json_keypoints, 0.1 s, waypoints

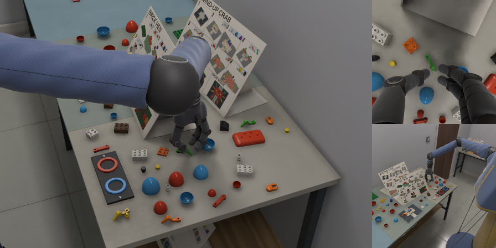R 722 -462 847, 0 0 -100, 98 -21 0, 18, tips 0 -21 176, 15 19 178, -15 20 178. Base. Camera -178 -1279 1999, 55 51 -66, 69 -73 1
{"arm": {"points": [721.8, -461.7, 967.1, 703.4, -457.9, 847.0, 740.4, -465.9, 847.1], "thumb": [0.0, -20.7, 176.3], "index": [15.2, 19.4, 178.1], "middle": [-15.2, 19.9, 177.7]}, "base": [0.0, 0.0, 0.000]}

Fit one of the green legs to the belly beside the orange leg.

{"arm": {"points": [721.5, -462.0, 959.3, 703.1, -457.3, 839.3, 740.1, -465.5, 839.3], "index": [15.2, 19.5, 178.1], "middle": [-15.2, 20.0, 177.6]}, "base": [-0.7, -0.2, 0.000]}
